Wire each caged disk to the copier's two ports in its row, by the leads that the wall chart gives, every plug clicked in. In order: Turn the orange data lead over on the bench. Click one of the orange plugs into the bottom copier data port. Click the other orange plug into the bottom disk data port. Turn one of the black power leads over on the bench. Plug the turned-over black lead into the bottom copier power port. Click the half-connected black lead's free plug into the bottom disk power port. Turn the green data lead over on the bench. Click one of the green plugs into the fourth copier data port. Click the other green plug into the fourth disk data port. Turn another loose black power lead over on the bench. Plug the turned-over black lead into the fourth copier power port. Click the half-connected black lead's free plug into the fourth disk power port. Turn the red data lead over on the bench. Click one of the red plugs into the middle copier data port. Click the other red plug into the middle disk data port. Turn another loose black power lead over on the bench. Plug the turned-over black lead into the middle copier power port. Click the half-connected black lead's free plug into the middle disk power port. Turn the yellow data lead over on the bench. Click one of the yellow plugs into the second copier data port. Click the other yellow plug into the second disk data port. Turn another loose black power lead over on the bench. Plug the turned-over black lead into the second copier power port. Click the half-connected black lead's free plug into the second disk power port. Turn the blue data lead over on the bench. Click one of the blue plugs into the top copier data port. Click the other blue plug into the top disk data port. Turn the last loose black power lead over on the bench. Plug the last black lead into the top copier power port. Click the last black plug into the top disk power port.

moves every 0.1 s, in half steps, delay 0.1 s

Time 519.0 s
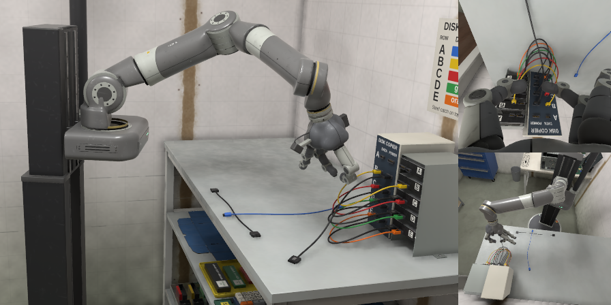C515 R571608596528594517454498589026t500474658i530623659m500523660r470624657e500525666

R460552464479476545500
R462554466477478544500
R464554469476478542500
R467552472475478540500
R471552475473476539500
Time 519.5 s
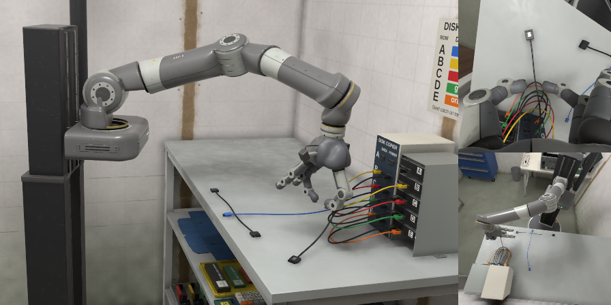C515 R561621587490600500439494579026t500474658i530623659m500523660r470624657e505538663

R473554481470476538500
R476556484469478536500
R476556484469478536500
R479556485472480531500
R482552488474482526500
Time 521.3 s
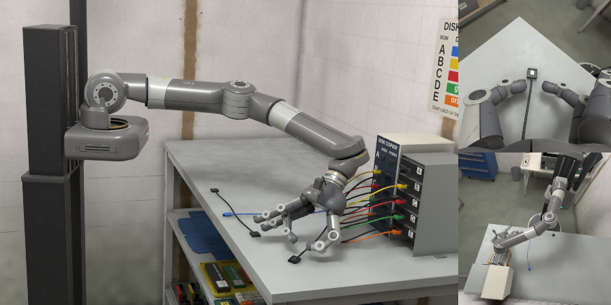C515 R550644578453575453421488560026t500474658i530623659m500523660r470624657e510574675

Re499532503
Re498534501
Re496538501
Re497530499
hold
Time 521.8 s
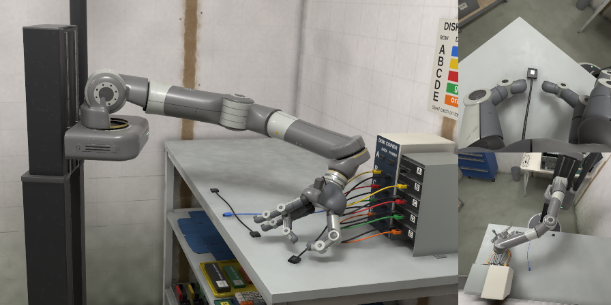C515 R550644578453575453421488560026t500474658i530623659m500523660r470624657e509583676

hold
hold
R496502495503502497500
R494504490507506491500
R489506483511508485500
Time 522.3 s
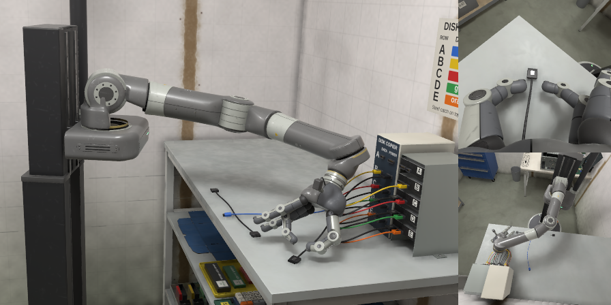C515 R549645578454577455422489561026t500474658i530623659m500523660r470624657e509583676

R486512482513506484500
R488518487509504490500
R495520493504502494500
R499518498
R500512500
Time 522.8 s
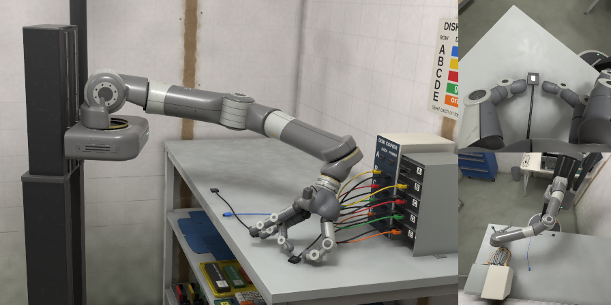C515 R547649575460584463423492564026t500474658i530623659m500523660r470624657e509581673

R500506500
hold
hold
Rt500504500i500502498m500496500
Rt500505500m500495500
Rt500505500m500495500
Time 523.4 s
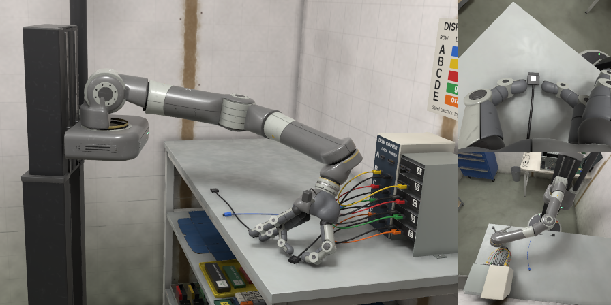C515 R547650575461584463423492564021t500476658i530622659m500521660r470624657e509581673

Rt500504500m500495500
Rt500499499m500498499
Rt500501499i500500499m500496498r500497502
Rt500501498i500498501m500495497r500495504
Rt500504498i500497502m500494497r500493506
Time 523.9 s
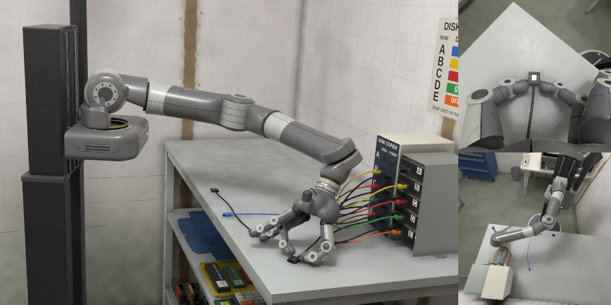C515 R547650575461584463423492564017t500478658i530620661m500518660r470622659e509581673

Rt500505498i500499501m500493497r500492506
Ri500501500m500492497r500492506
Rt500506498i500501499r500492506
R502500499t500506497i500499501m500490495r500492506
R502492499t500507497i500496503m500489495
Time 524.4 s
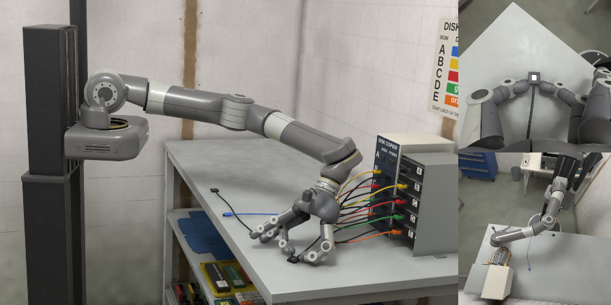C515 R547650575460584464423491564016t500478658i530615665m500518660r470617663e509581673

R501482497i500495504m500488494r500492506
R506468498499494498500t500508496i500497502m500487494r500492505
R512454497500488500500t500509496i500498501m500487493r500492505
R516446496498476501500
R521444494497464499500t500510495i500501499m500485492r500493504
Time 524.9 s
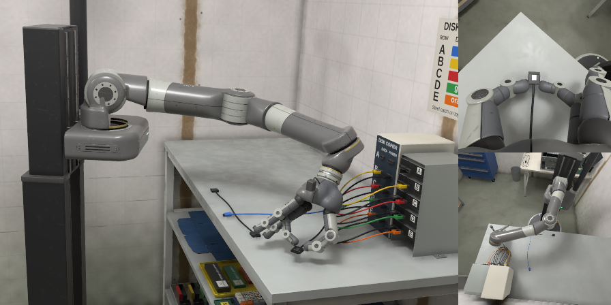C515 R549642574463584461419492558016t500478658i530607671m500518660r470606671e509577674

R524444495497456499500i500503498r500494503e497472546
R524446495498450501500i500503498r500494503
R527446491497446499500r500495502
R529444492497446499500r500495502
R530442494497446499500
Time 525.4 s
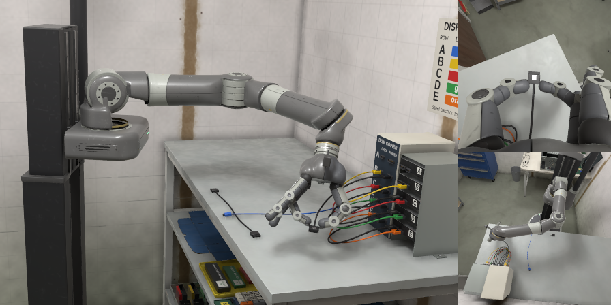C515 R557626571485584447402493516016t500478658i530605672m500518660r470597675e508566686

R533442495497446499500
R535444501497446499500
R538446504497446497500e485428510
R541448510497446497500e482424503
R541452511499446498500e479418491
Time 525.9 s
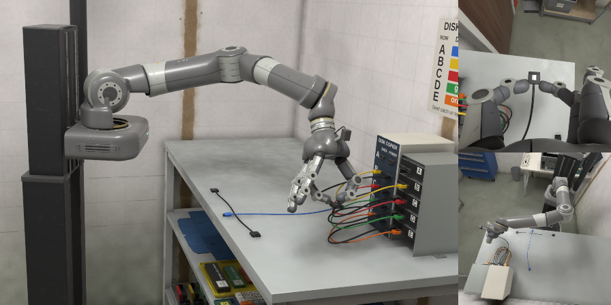C515 R569610572518582446409493459016t500478658i530605672m500518660r470595676e504543692

R544456517499448498500e477416481
R545462521499448498500e472416474
R547468531501446497500e472422468
R547474535501446497500e472430462
R544484538501446497500e474440457
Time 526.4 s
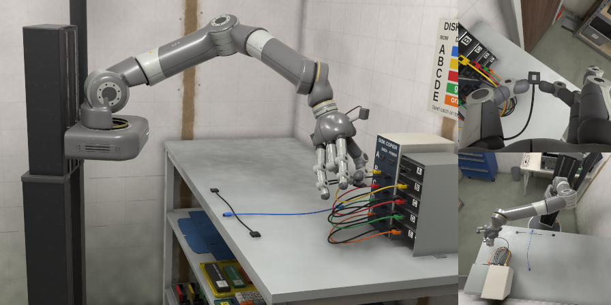C515 R582600579543582462441494420016t500478658i530605672m500518660r470595676e497522684

R543492543501446497500e479450453
R542498546501444497500e482460449
R538506545501446497500e487472447
R532514543503446497500e492484443
R531518544503446497500e500496442
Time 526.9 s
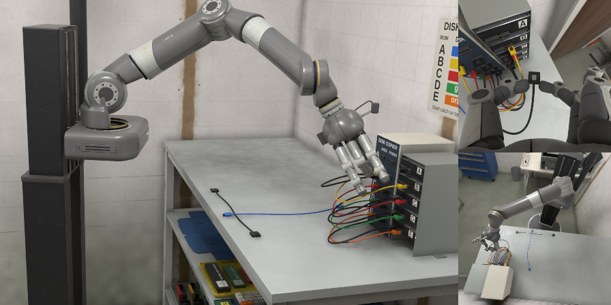C515 R593600592558581489489494401016t500478658i530605672m500518660r470595676e493513671

R528522538504450499500
R531524535504456499500
R534526530502468499500
R534522525502480499500
R533518519502490499500
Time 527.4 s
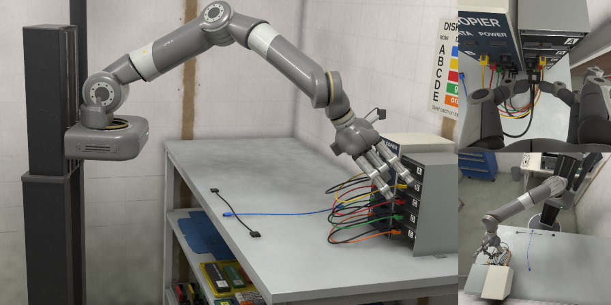C515 R601606601559580509523495403016t500478658i530605672m500518660r470595676e495516661

R530514511
R520512507
R513506506500500500500
hold
hold
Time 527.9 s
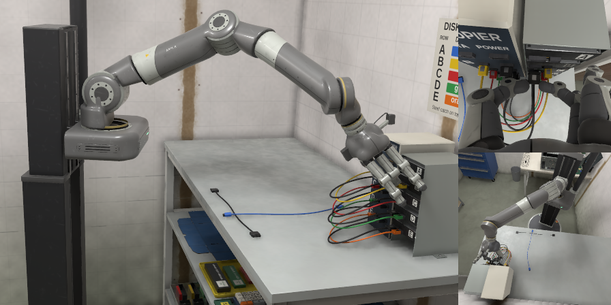C515 R608609604558580512526495403016t500478658i530605672m500518660r470595676e498522659

hold
hold
R503500501
R504500500
R504500499501498502500
R504498499
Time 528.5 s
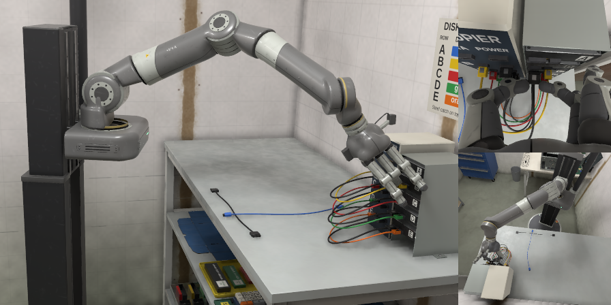C515 R608609604558580512526496403016t500478658i530605672m500518660r470595676e498522659

hold
R503500501
hold
hold
hold
hold
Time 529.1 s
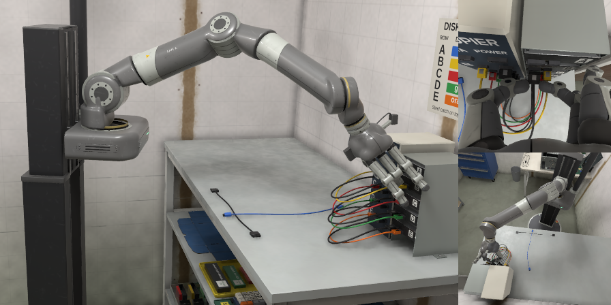C515 R609608604558581512527496404016t500478658i530605672m500518660r470595676e499524658

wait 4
R502500499503498501500
R503500501
R503500501
R503498503
R505498502
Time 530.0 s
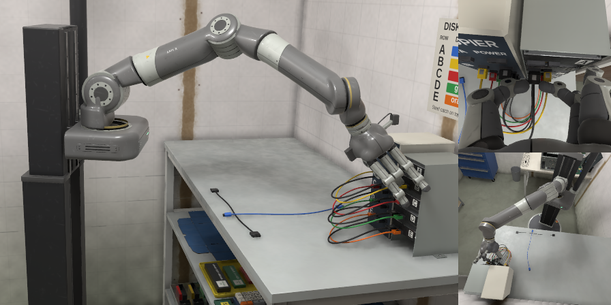C515 R609608604557581514527497404016t500478658i530605672m500518660r470595676e499524657

R506500500
R505500502
R505500502
hold
hold
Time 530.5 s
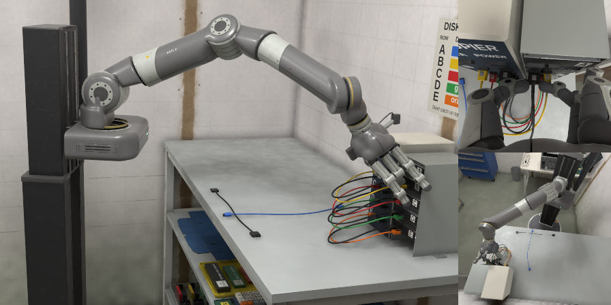C515 R610608604557581514527497404016t500478659i530605672m500517660r470595676e499525657

R505502502
hold
hold
R505502502
hold
R508502503
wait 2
Rt500505497i500501499m500492497
Rt500501500i500501500m500499500
